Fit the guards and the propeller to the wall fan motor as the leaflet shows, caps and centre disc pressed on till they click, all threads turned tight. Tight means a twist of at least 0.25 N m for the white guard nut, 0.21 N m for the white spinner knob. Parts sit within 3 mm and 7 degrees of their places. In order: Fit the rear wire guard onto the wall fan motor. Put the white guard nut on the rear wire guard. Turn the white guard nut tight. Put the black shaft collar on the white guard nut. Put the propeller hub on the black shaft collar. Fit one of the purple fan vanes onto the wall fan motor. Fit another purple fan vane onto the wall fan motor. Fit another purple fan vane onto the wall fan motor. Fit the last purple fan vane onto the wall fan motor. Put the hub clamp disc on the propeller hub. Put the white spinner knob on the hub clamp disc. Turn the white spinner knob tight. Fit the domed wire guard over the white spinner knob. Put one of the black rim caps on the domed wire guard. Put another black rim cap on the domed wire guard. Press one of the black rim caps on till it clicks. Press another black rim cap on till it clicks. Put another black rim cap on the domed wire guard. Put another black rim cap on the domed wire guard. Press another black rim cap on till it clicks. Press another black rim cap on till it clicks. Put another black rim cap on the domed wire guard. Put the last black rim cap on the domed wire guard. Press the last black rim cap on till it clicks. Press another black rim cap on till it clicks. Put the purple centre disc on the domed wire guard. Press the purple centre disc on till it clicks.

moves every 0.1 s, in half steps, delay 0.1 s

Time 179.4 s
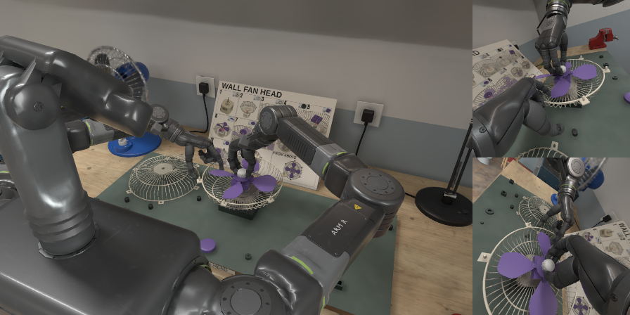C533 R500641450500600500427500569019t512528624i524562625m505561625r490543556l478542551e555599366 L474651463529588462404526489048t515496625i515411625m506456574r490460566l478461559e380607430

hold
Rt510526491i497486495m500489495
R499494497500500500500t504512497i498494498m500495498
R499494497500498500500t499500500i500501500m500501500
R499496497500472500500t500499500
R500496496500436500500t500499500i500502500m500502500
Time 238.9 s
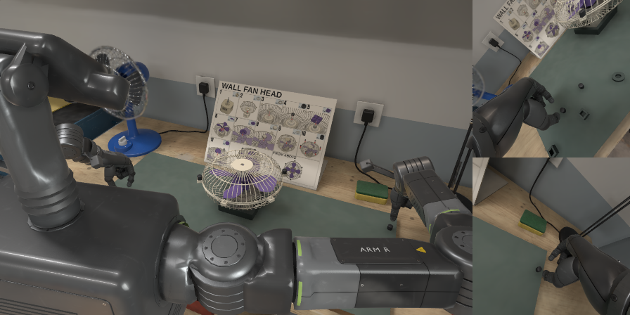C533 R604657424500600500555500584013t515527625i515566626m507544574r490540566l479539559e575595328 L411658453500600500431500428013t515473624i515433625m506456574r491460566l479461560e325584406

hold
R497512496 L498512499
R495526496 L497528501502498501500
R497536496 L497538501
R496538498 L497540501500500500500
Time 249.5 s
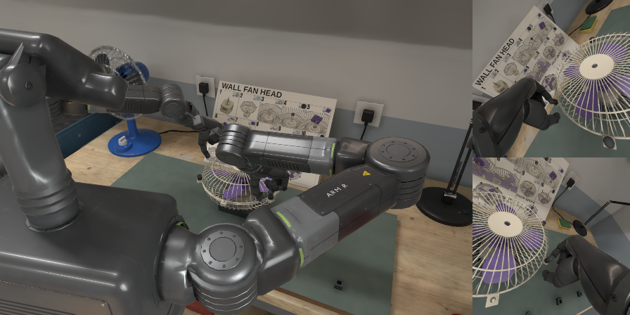C533 R515639422501600502580498560012t515527624i515564625m506543574r490540566l478539559e564584370 L478639472502600501420502440012t515473625i515436625m507456574r490460566l478461559e385578431

R494514499i499503502e497504505 L496516494
R495514496i499503502 L495516496
R498514495i499503501 L495514497i500496501
R501504498 L497504501
R504492500i500502500 L503492504
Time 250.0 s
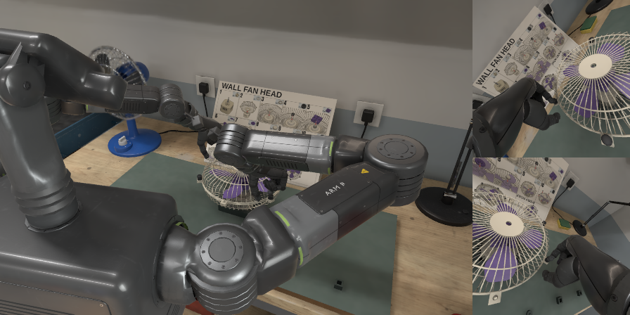C533 R514639422501600502580498560013t515527624i515567626m506543574r490540566l478539559e563584370 L477639471502600501420502440014t515473625i515433626m507456574r490460566l478461559e384578430

R516490512501500498500 L517490510501500498500i500498500
R525496521505500494500t500502500i500498499 L528496516505500494500t500498500i500502499
R516510512i500497499 L520510510i500504499
R504520502 L506518501
R496518498 L496518498
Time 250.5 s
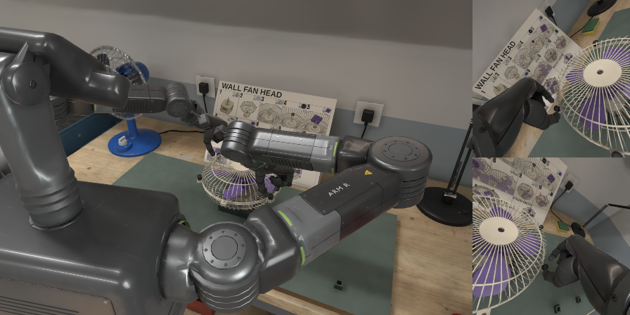C533 R519640425503600502580496560011t515529624i515566626m506543574r490540566l478539559e564585369 L482640474503600503420504440012t515471625i515434626m507456574r490460566l478461559e388580431

R496508500 L495510497
R496502498 L496502498
hold
hold
Rt500502500i501497500 Lt499497500i500504500
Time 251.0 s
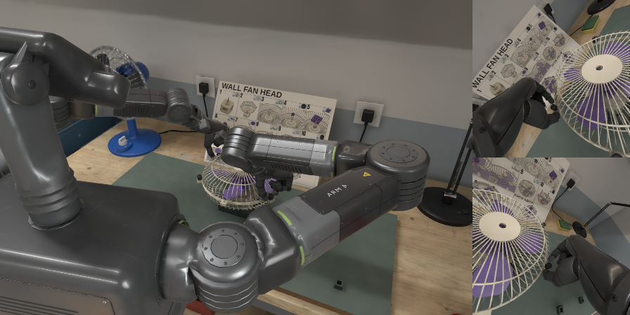C533 R519642425503600502580496560011t515529624i515565625m506543574r490540566l478539559e564586369 L482642474503600503420504440011t515471625i515435626m507456574r490460566l478461559e388581431

Rt500505500i501495500 Lt500495500i501506500
Ri501495500 Lt500495500i501506500
Rt500505500i500495500 Lt500495500i501506500
Rt499500500i500495500 Lt500495500i500501500
Ri500495500 Lt500498499i500503499
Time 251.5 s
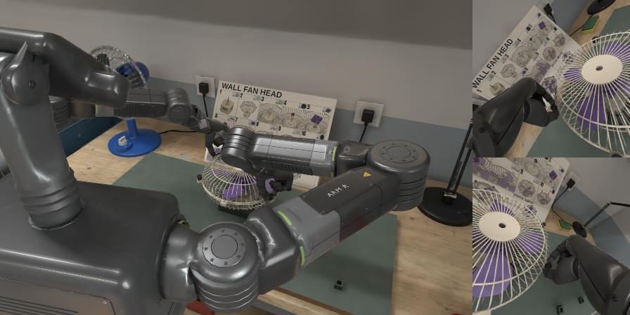C533 R519642425503600502580496560004t515533625i516560626m506543574r490540566l478539559e564586369 L482642474504600503420504440003t515466625i516440626m507456574r490460566l478461559e388581431

Rt500504499i500497499 Lt501495498i501508497m500500499
Rt501509497i501494497m500500498r500500499l501500499 Lt501491497i502512496m500500497r500500497l501500497
R496498498t502514496i502490496m500500497r500500497l501500497 Lt501488496i502513495
Ri502490496 Li502512496m500500497
Rm500500497r500500497 Lm500500497r500500497l501500498
R498494499i501489496m500500497r500500497l501500498 L496496498m500500497l500500498
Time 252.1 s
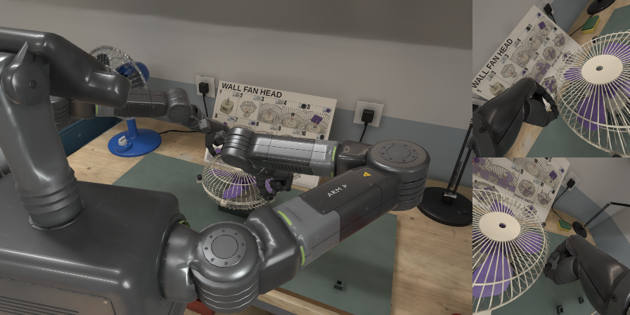C533 R519642425503600502580496560002t515534624i516558625m506543572r490540564l479539557e564586369 L482643474503600503420504440002t515465624i516441625m507456571r491460563l479461557e388581431

R498492499m500500497l501501498 L496494498m500500497r500500497l500500498
Rm500500497r500500497l500501498 L496492498m500500497r500500497l500500498e503494499
R496490498t501512496m500500497r500501497l500500498 L498490499e504490497
Lm500500497r499499498l500499498
Rm500500497r500501497l500501498
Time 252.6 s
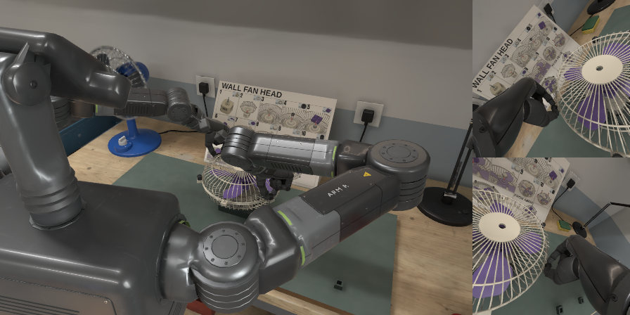C533 R519642425503600502580496560002t515534624i516558625m506544567r490540559l479540554e564586369 L482642474503600503420504440002t515465624i516441626m507456566r491460559l479461553e388580431

Lm500500497r499499498
hold
Rt501509498i501492498m500500498r500501499l500500499 L497492496t500492497i501509497r500499499l500499499
R497494496t500503499i500497499m500501500r500500501l500499500 Lt500497499i500503499m500500501r500500501l501500500
R497496496t500499500i500501500m500500501 L497496496t500501500i500499500l500500501
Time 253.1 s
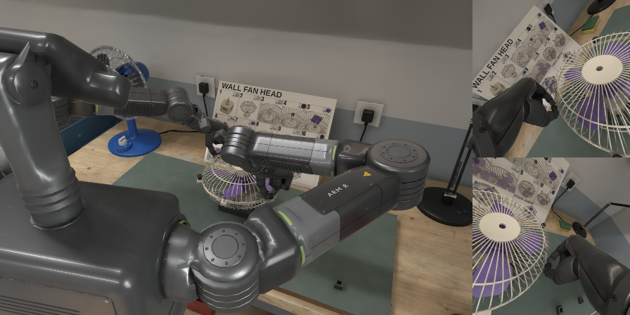C533 R519642425503600502580496560002t515534624i516558625m506544565r490541557l478541552e564586369 L482642474503600503420504440002t515465624i516441626m507456563r490459557l478459552e388579431

Rt500499500l500500501 Lt500501500i500498500l500501501
R498496499t500498500i500502500 L496496498t500501500i500498500
R498480499t500498500i500502500 L496482498t500502500i500498500
R496460498t500495500i499505500m500500501r500500501l501500501e497474496 L495466497t500505500i499495500m500500502r500500501l501500501
R492442498501496498500i499505500m500499503r500498503l500500503e498468495 L486458498500502500500t500505500m500502504r500501503l501501502
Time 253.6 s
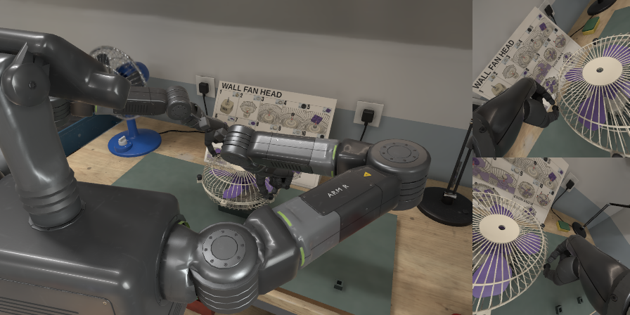C533 R519640425503600502580496560006t515532625i516560625m507544566r490541558l478541552e564585369 L482640474504600503420505440005t515467624i516438626m507456564r490460558l478460553e388579431

R483432498500490500500i499504500m500498504r500498503e495468496 L470462499500504500500t500504500m500503505r500500506l501502503
R458426504498482499500m500498504r500498503l500500503 L441472503497506501500m500502504r500500505l501502503
R432430512498478499500i500501500m500499503r500500502l500500503e471450528 L416484504496510503500l500500502
R410458516499474502500i500501500m500500502r500500502e456448541 L402496506498514504500m499500502r500500502l500500502
R395486520499468502500m500500502r500500502e448464553 L400502505499516502500m499500502r500500502
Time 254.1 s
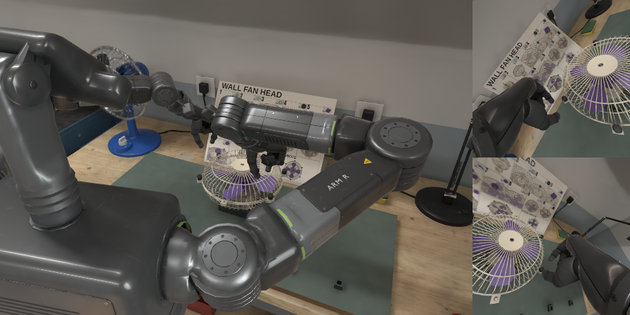C533 R511623427503600502572496569011t515528625i515566625m507542570r490539562l478540556e560574371 L471632475502600502417503444011t515472624i515434626m507458570r490460564l479462557e377576430

R394510522499466502500m500501502r500500502l501500501 L405506503496514503500l500500502
R397526521499466502500r500501503l501499502 L414510503496512503500m500499502
R399536520499464502500 L435506502499508502500
R400542518499462502500m499501501r500501501l500499501e444514555 L455504501499504502500l500499501e468504489
R405546518499462502500e444522551 L479502499m500499502
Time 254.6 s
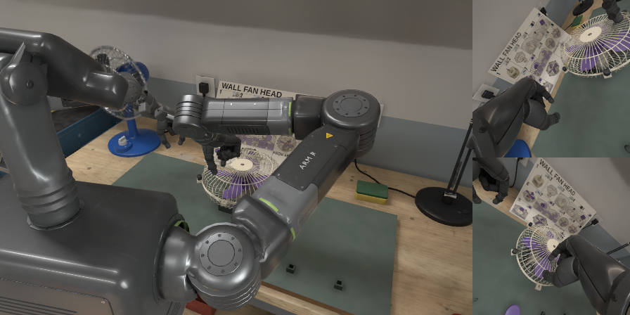C533 R482626433502600502547498588012t515527625i515567626m507543573r490540566l479540559e545571388 L447634476501600500411501454012t515472624i515433626m506458572r490460566l478462559e357581427

R406548519499464502500m500501501e447538550
R408552520499464502500
R410554521501464503500
R411556519501468503500
R409560518499470502500
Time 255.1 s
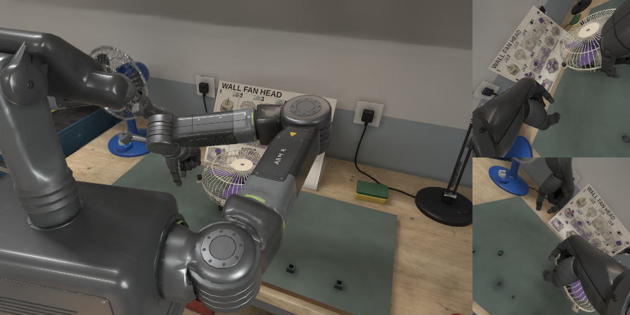C533 R456640439501600500514500599013t515527625i515567626m507543574r490540566l478539559e530580401 L444635477500600500411500455012t515472624i515434626m506457574r490460566l478461560e356581426

R413558518500472500500e436538531
R421556517502476501500e440536524
R438544512501484503500e452532517
R460532509499490502500e466524510
R482514505502494501500
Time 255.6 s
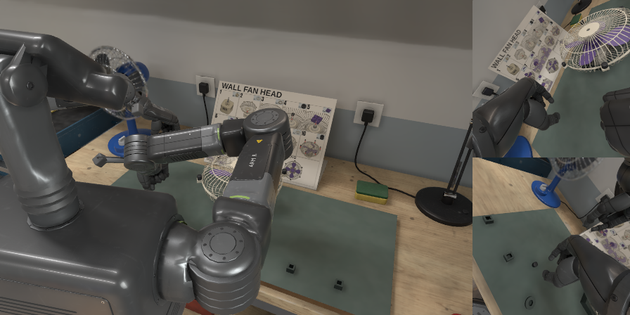C533 R432656444501600499490501599013t515527625i515567626m507544574r490540566l478539559e511591409 L444635477500600500411500455012t515472624i515434626m506457574r490460566l478461560e356581426

R496504498
L502498496
hold
hold
hold
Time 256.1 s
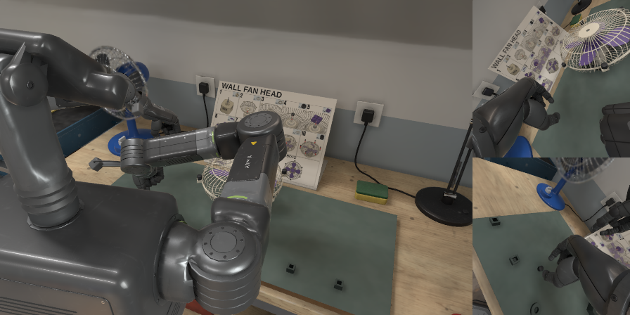C533 R431657445500600500488500599013t515527625i515567626m507544574r490540566l478539559e511591409 L444635476500600500411500455012t515472624i515434626m506457574r490460566l478461560e355581426

R504498497 L504498497
R506498496
hold
hold
hold
R502512501
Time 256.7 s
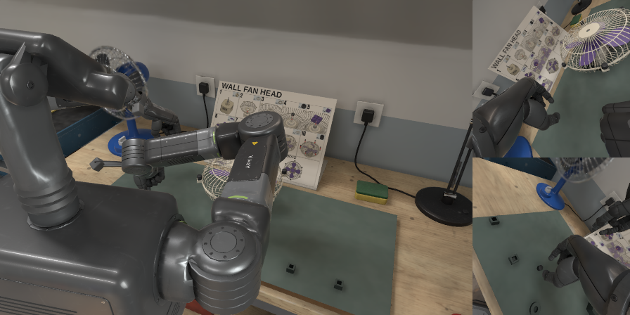C533 R431658444500600500488500599013t515527625i515567626m507544574r490540566l478539559e511591409 L444635476500600500411500455012t515472624i515434626m506457574r490460566l478461560e356581426

R504528502500502500500
R502538501
R502538501
R503534499
R502524496
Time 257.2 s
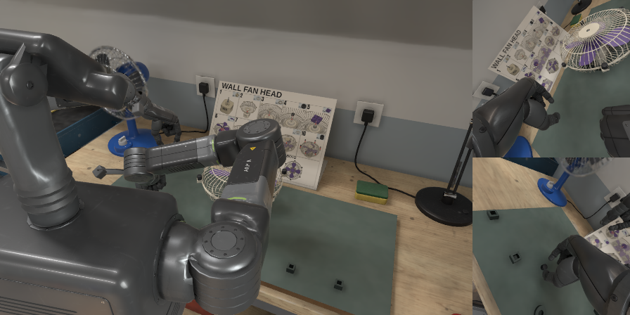C533 R432665445501600500489500599013t515527625i515567626m507544574r490540566l478539559e511597409 L444635476500600500411500455012t515472624i515434626m506457574r490460566l478461560e356581426

R502512496
hold
hold
Rt500503500i500497500
R501500498t500506500i500495500
hold
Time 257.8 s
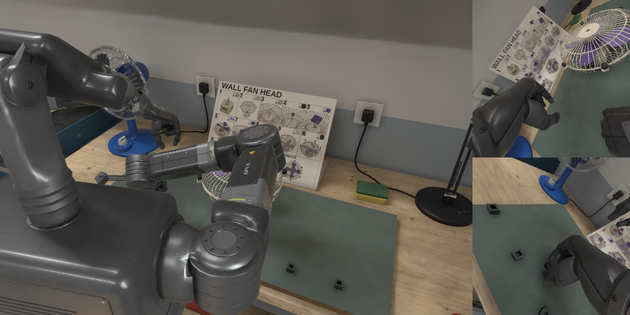C533 R432669445500600500489500599013t515528625i515566626m507544574r490540566l478539559e510599409 L444635476500600500411500455012t515472624i515434626m506457574r490460566l478461560e356581426

Rt500505500i501494500
Rt500505500i501493500
Rt500505500i501492500
Rt500505500i501490499
Rt500501499i501492498
